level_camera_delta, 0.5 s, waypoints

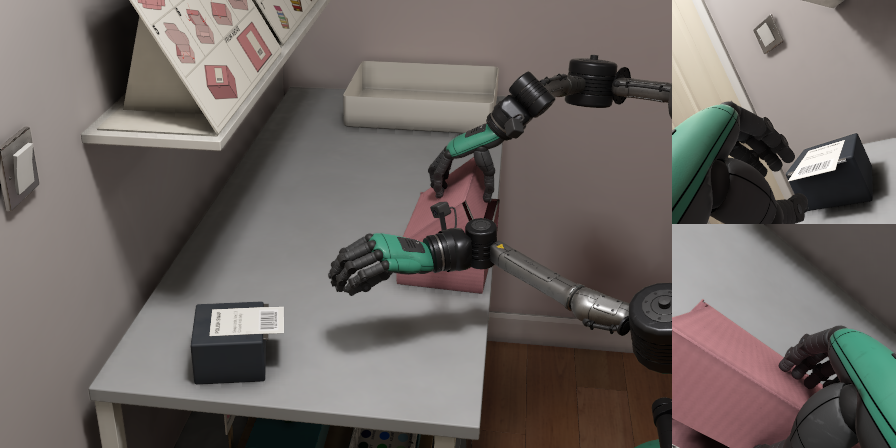R 218 769 1624, -3 100 0, -97 -3 25, 71, tips 15 2 124, 21 88 126, 4 89 125, -12 85 122, -27 86 109. L 2 784 1335, -75 65 -5, 61 73 32, 30, tips 15 -25 124, 21 -69 125, 4 -69 125, -12 -70 121, -28 -72 109. Base. Camera 1706, -1 45 89, 100 2 0

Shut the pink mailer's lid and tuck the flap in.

R501506500502500507481t500508500i500494500m500496500r500498500l500497500 L467503482483499501499t500500500i500500500m500500499r500500500l500500500 B500500500
